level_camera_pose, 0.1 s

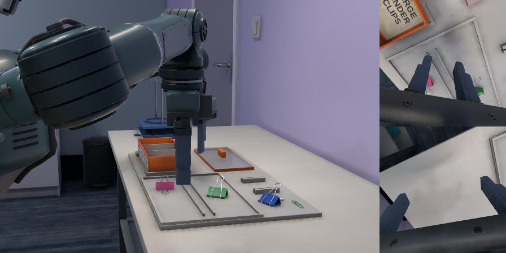R -12 199 751, 0 100 0, -4 0 100, 110. L 6 265 1178, 0 100 1, 90 0 -43, 34. Base. Camera 1157, 0 18 98, 100 0 0
R497550438500600500496500600110 L502566544500600501590500457034 B500500500

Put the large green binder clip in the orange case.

L508567534500600501592500460034
